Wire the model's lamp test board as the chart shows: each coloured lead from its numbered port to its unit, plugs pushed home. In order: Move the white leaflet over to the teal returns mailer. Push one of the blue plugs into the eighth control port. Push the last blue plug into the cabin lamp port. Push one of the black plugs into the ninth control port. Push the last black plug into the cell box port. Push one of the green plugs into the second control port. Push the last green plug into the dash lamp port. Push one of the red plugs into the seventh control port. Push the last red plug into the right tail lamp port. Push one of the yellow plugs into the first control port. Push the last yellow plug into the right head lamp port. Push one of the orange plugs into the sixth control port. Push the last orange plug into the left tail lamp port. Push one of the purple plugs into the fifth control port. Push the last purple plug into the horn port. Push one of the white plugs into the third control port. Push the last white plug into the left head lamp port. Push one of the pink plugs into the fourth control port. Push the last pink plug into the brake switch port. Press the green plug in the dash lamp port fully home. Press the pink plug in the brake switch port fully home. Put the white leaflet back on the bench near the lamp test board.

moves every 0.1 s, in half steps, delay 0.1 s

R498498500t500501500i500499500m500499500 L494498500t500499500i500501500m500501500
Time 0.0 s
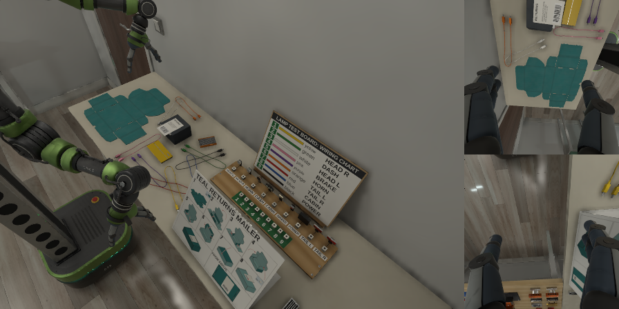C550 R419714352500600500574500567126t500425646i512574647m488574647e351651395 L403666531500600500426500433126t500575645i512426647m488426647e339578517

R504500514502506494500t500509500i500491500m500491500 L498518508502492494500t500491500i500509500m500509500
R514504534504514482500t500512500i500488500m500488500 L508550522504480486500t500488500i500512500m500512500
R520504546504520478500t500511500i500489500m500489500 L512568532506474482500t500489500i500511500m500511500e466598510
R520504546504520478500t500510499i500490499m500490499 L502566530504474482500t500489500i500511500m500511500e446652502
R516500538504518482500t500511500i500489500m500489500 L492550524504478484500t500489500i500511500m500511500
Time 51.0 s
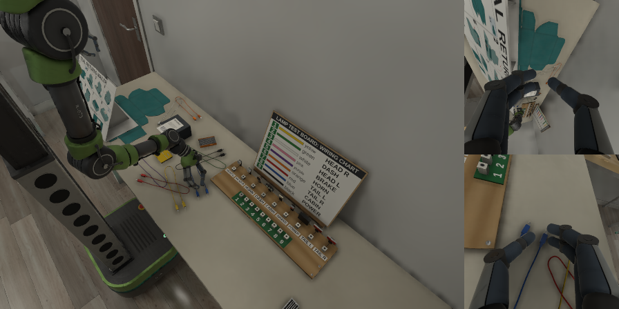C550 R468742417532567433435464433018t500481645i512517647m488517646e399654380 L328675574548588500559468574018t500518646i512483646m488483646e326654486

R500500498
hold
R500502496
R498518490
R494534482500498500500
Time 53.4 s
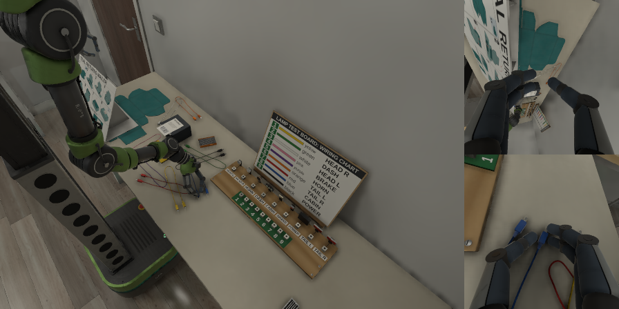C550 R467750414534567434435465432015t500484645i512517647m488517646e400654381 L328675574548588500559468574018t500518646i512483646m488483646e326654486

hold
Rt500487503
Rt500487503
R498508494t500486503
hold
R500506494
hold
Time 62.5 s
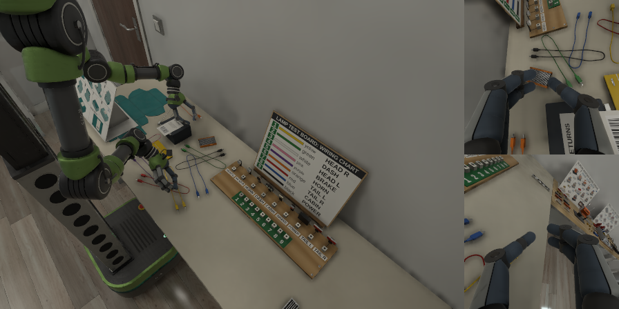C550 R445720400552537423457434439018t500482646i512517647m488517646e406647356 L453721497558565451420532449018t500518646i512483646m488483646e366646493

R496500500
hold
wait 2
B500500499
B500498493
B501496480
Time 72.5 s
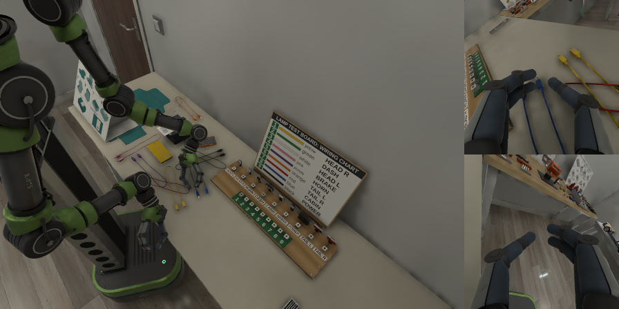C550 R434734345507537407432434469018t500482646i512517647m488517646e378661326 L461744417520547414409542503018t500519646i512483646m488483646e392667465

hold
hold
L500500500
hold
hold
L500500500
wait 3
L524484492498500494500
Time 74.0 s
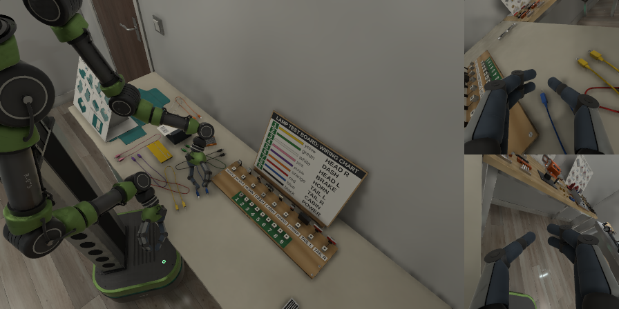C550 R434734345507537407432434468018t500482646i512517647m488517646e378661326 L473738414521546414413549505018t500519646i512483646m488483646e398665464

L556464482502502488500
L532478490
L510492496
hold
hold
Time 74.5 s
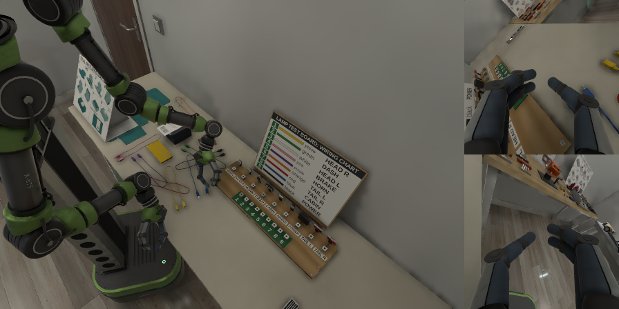C550 R433734345507537407432434468018t500482646i512517647m488517646e378661326 L482732411523545414416555506018t500519646i512483646m488483646e405663463

hold
B497502495
B489508482
B478516463
B469524447
B464528438
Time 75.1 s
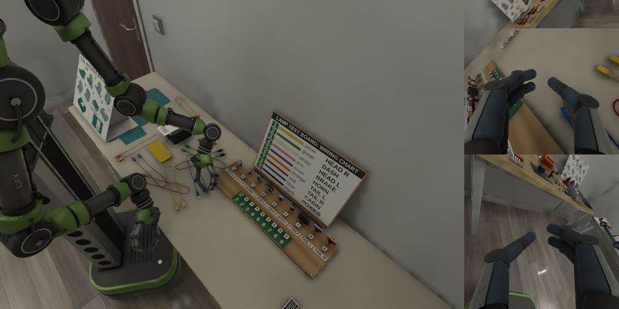C550 R424735343500537407430434473018t500482646i512517647m488517646e370661327 L477733406517545413417554512018t500519646i512483646m488483646e402663463

B463529438
B467525445
B476519458
B488510477
hold
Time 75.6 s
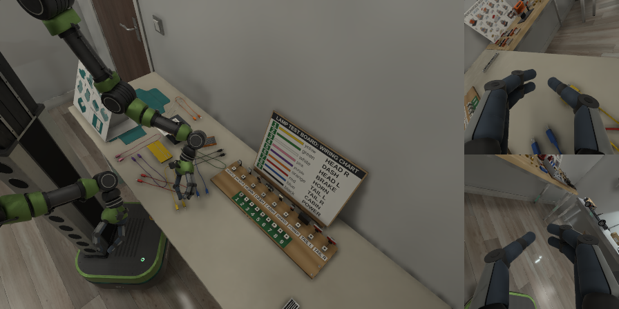C550 R391734343483537409426434487018t500482646i512517647m488517646e335661338 L454732396501545411421555527018t500519646i512483646m488483646e394663464

hold
hold
hold
hold
hold
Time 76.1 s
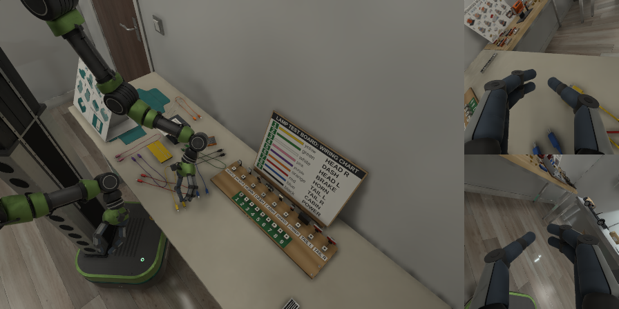C550 R392734343483537409426434487018t500482646i512517647m488517646e334661339 L456733394500545411421554528018t500519646i512483646m488483646e395663464

hold
hold
hold
hold
hold
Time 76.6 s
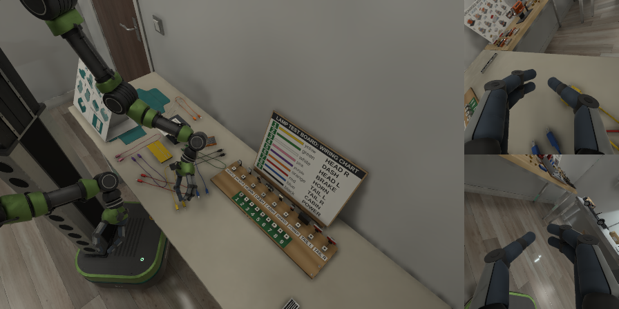C550 R392734343483537409426434487018t500482646i512517647m488517646e334661339 L456733395500545411421555527018t500519646i512483646m488483646e394663465

hold
hold
L506502526508488506500
L514506552518478512500
L518508576526468518500
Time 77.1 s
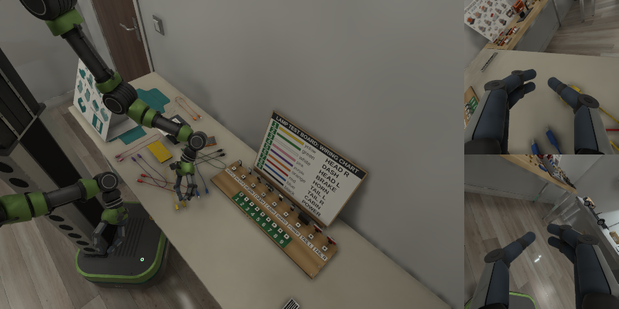C550 R392734343483537409426434487018t500482646i512517647m488517646e334661339 L456733396502547412420553526018t500519646i512483646m488483646e394663465

L516508586530466518500
L514510592530464518500
L514512590530466518500
L516534562522474514500
L520552528
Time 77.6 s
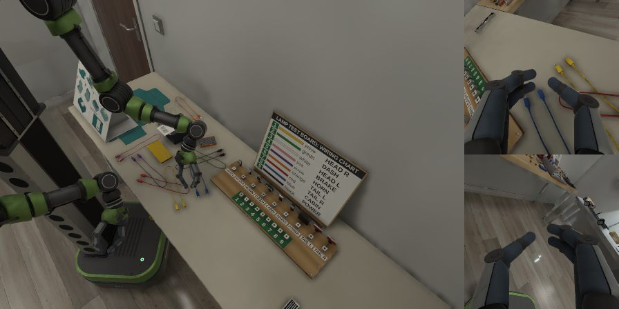C550 R392734343483537409426434487018t500482646i512517647m488517646e334661339 L460735413514564424409538515018t500519646i512483646m488483646e388665469

L514550504
L510530496
hold
hold
hold
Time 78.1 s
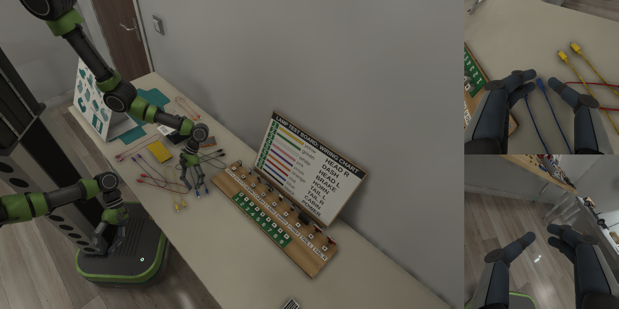C550 R392734343483537409426434487018t500482646i512517647m488517646e334661339 L462742415515567427407535513018t500519646i512483646m488483646e393664469

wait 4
L500498500
hold
hold
L504518494
L510536490
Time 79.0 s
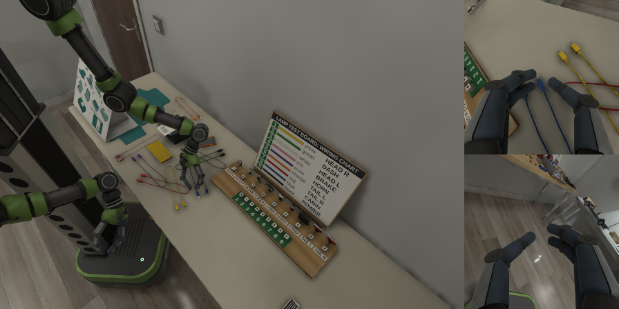C550 R392734343483537409426434487018t500482646i512517647m488517646e334661339 L462742415516567427407535513018t500519646i512483646m488483646e393664469

L516546486
L516540486
L510530490
L504520496
L500516500
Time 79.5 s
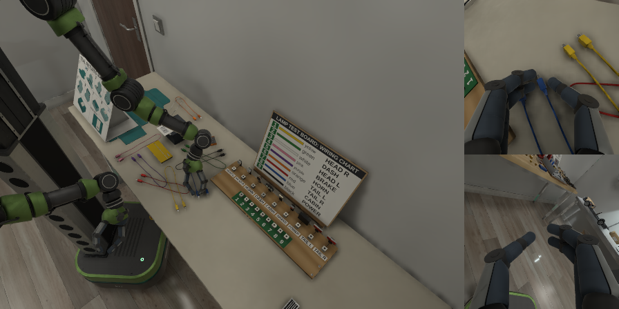C550 R392734343483537409426434487018t500482646i512517647m488517646e334661339 L465750412515567427407535513018t500518645i512483646m488483646e401661466

L498516502
hold
Lt500504501
Lt500506502
Lt500507503
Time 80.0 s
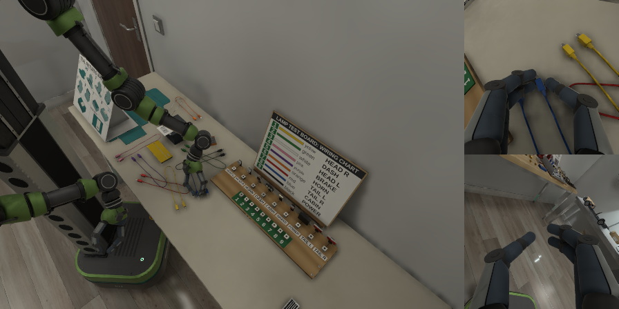C550 R391734343483537409426434487018t500482646i512517647m488517646e334661339 L465751412515566427407535513014t500514643i512483646m488483646e403659466

hold
Lt500508503
Lt500509504
L500510502t500510504
L500508502
L498508502t500510504
Lt500511504
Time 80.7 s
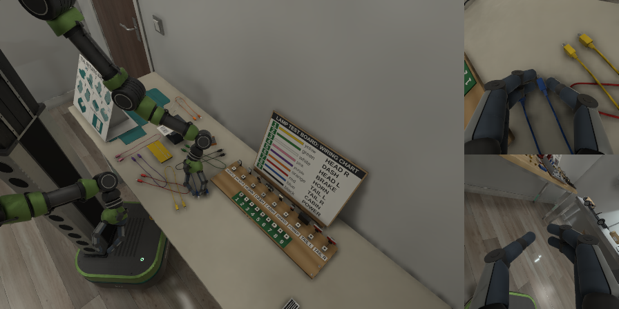C550 R391734343483537409426434487018t500482646i512517647m488517646e334661339 L465750412515566427407535513015t500516645i512483646m488483646e404659466

hold
Lt500511503
Lt500511503
Lt500512503
L496510500
L496508500
L496506500t500512503
Lt500512503
Lt500512503
Lt500512503
hold
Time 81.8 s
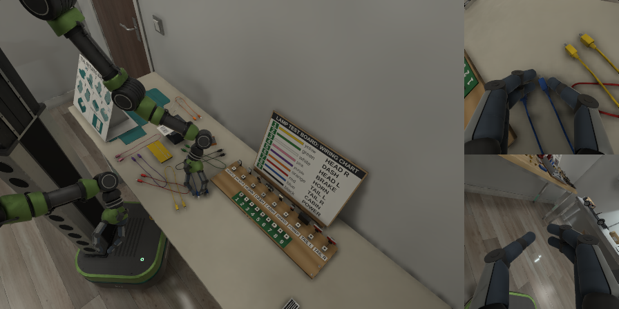C550 R392734343483537409426434487018t500482646i512517647m488517646e334661339 L466750412516567427407536513018t500518646i512483646m488483646e403660466

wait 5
L494498500
L492486502
L482466510t500511502
L474450518
L476454518t500497499
L484470514t500491498
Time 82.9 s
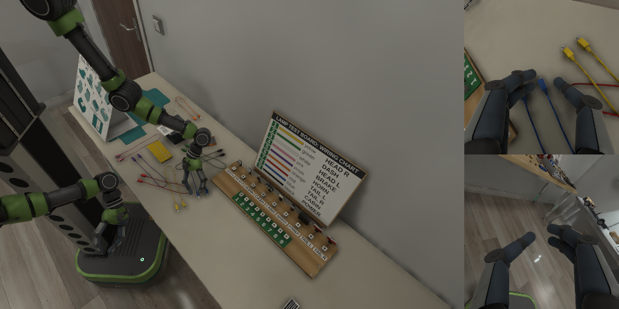C550 R392734343483537409426434487018t500482646i512517647m488517646e334661339 L464746413515567427407535513028t500529648i512483646m488483646e397662467

Lt500490497
Lt500493498
hold
L498498500
hold
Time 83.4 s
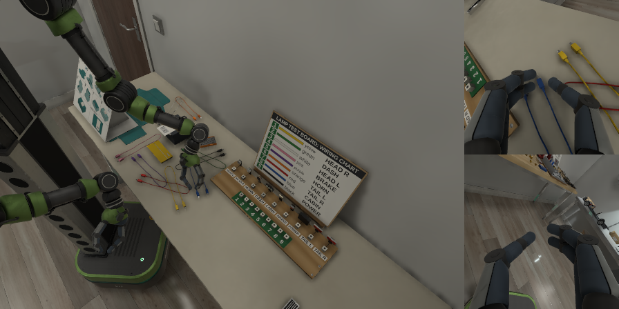C550 R392734343483537409426434487018t500482646i512517647m488517646e334661339 L463743415516567427407535513018t500519645i512483646m488483646e393664469

hold
hold
L498500500
hold
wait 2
R524508530510502490500 L516492538502490500500
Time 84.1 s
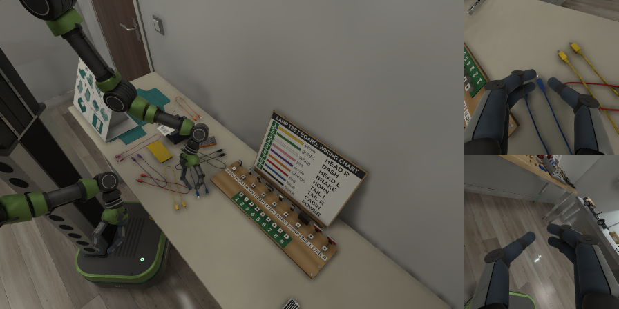C550 R392734343483537409426434487018t500482646i512517647m488517646e334661339 L463742415516567427407535513018t500518645i512483646m488483646e393664469

R550516560520502480500 L532484574506480500500
R574520588530504470500 L546480608508470500500
R582518600534504468500 L548482624510466500500
R584512606534506466500 L546484628510462498500
R584508606534506466500 L542482630512462496500
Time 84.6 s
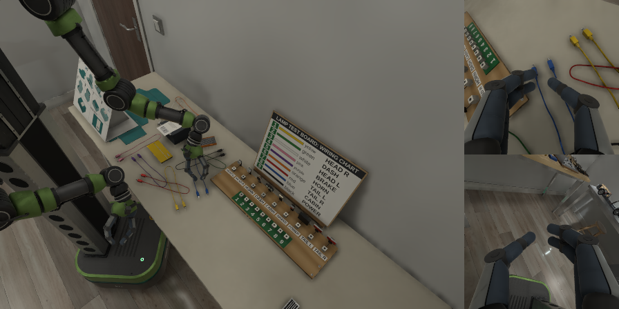C550 R401737354487550414418446481018t500482646i512517647m488517646e338664343 L469740428524569432406535502018t500518645i512483646m488483646e391664472

R582506606536506466500 L540478628510460496500
R580504606536506468500 L538476628510460494500
R578502606538506470500 L534472628508460494500
R576502606538506470500 L530468628508460494500
R574502606540506472500 L528462628508460492500
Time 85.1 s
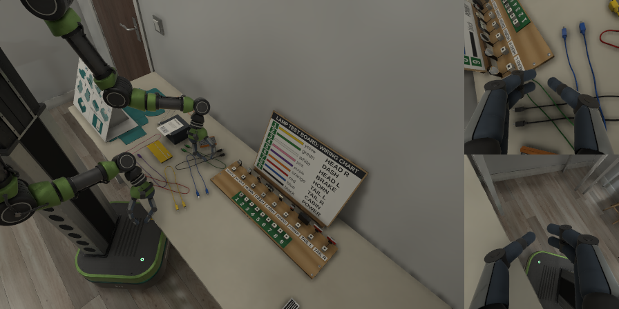C550 R418739375497571429408470474018t500482646i512517647m488517646e347667351 L477736454542572446410538480018t500518645i512483646m488483646e387666477

R568504600538506474500 L524462620508462492500
R548504572528504482500 L516470588506472494500
R526502540 L508482550
R508502514 L502492520502494498500
hold
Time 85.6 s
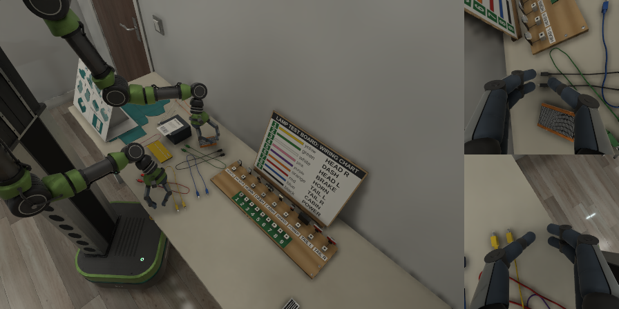C550 R430740393506584446404490474018t500482646i512517647m488517646e353668357 L482730475556572460418543462018t500518645i512483646m488483646e384666480

R500500500502500498500
hold
hold
hold
hold
L498498498
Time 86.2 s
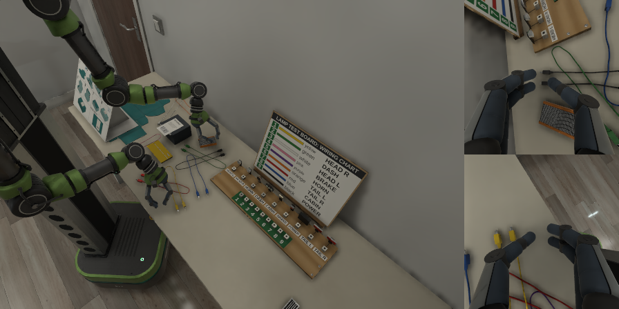C550 R430741393507585447404491473018t500482646i512517647m488517646e353668357 L482730476556572460418543462018t500518645i512483646m488483646e384666480

R498500496
hold
L498498498
hold
R498498500
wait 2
B501498503
B504493510
L498498498 B508485522
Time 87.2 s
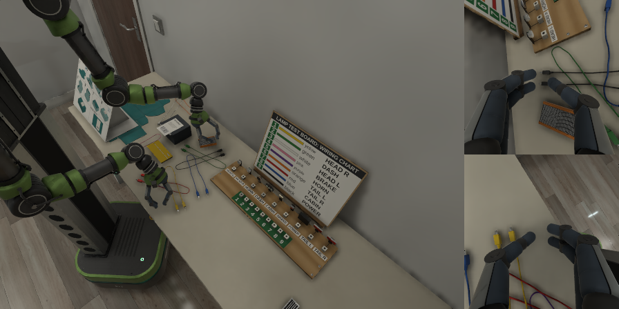C550 R430740393507585447404491473018t500482646i512517647m488517646e353668357 L482730476557572460418543462018t500518645i512483646m488483646e383666480

B513476534
B518468546
B523462556
B526457564
B529452571
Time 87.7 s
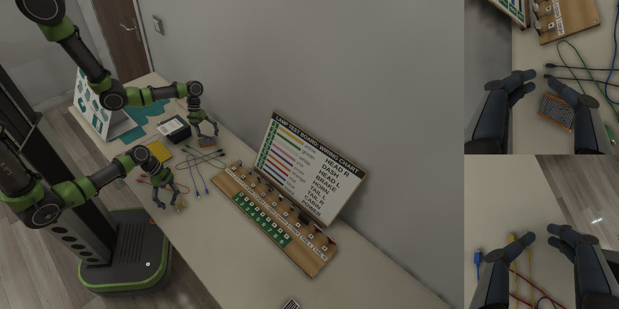C550 R440740392514585449408491461018t500482646i512517647m488517646e368668346 L480730481561572468424543452018t500518645i512483646m488483646e382666472

B532448577
B534446582
B535445584
B535445583
B534446581
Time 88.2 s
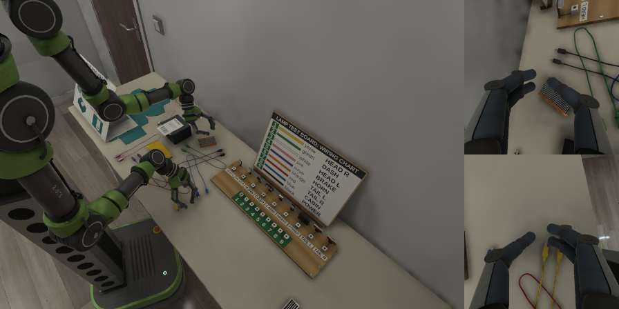C550 R461740394527585454422491437018t500482646i512517647m488517646e404668330 L476730490568572486440543433018t500518645i512483646m488483646e384666455

B532448578
B529452573
B526457565
B522462556
B518468546
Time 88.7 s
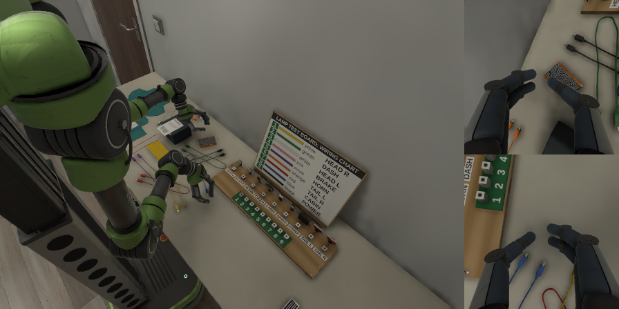C550 R481741401538585463442491419018t500482646i512517647m488517646e443668325 L469730498569572505460543419018t500518645i512483646m488483646e389666440

B514476535
B509484524
B504492512
hold
hold
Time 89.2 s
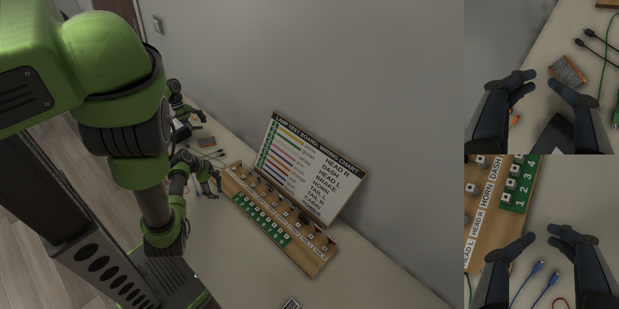C550 R488741406542585468451491413018t500482646i512517647m488517646e459668325 L466730500568573512469543415018t500518645i512483646m488483646e393666433

hold
hold
hold
hold
hold
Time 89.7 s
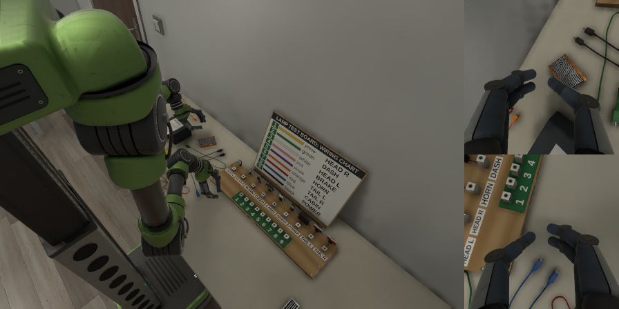C550 R487740406542585468451491413018t500482646i512517647m488517646e459668325 L465730501568572512469543415018t500518645i512483646m488483646e393666434

hold
hold
R478492506502506508500
R460486514506512518500
R442478522508518526500
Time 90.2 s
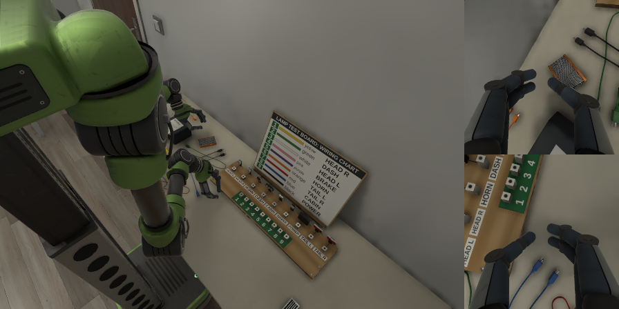C550 R487740406542585468451491413018t500482646i512517647m488517646e459668325 L465730500568572512469543415018t500518645i512483646m488483646e393666434

R436476524508520530500
R434474524508520530500
R436482522508520528500
R446510518506514522500
R460540512
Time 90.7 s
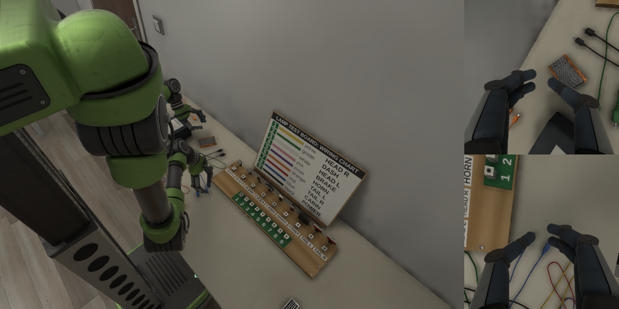C550 R475736410521592469443486419018t500482646i512517647m488517646e459668329 L465730501568572512469543415018t500518645i512483646m488483646e393666434

R476544504
R488530500
hold
hold
hold
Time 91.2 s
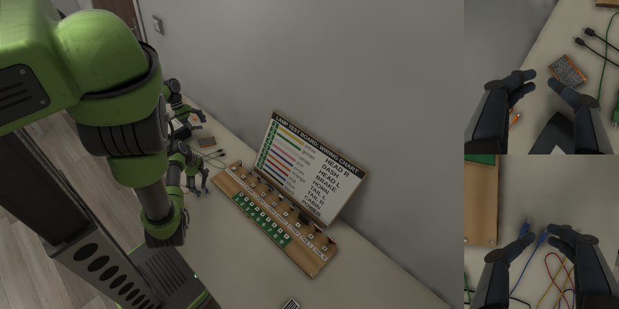C550 R469742412515594469441483421018t500482646i512517647m488517646e459668331 L465730501568572512469543415018t500518645i512483646m488483646e393666434

hold
R496520500
R490538500
R486546502
R484540502
R488530500
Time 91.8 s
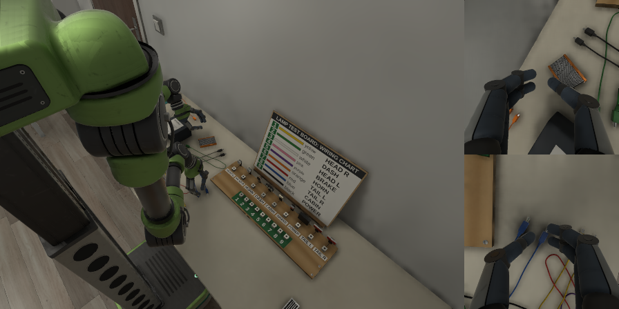C550 R468747412515594469441483421018t500482646i512517647m488517646e459668333 L465730501568572512469543415018t500518645i512483646m488483646e393666434

R492522498
R496518498502502500500
R498516498
Rt500498501
hold
